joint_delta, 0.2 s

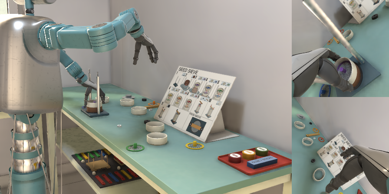R joints 105 94 -81 127 -101 73 -145, 410 -400 1099, 0 0 -100, 100 0 0, 96, tips 15 -12 123, 21 106 124, 4 106 125. L joints 82 24 -114 112 25 -67 96, 435 40 827, 0 -1 -100, -96 27 0, 88, tips 15 3 125, 24 -101 126, 6 -98 126. Torso joints 317. Base. Camera -676 -1533 1273, 68 70 -21, 72 -69 0

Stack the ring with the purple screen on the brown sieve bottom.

L505502503507506496498502t500504500i500499500m500495500
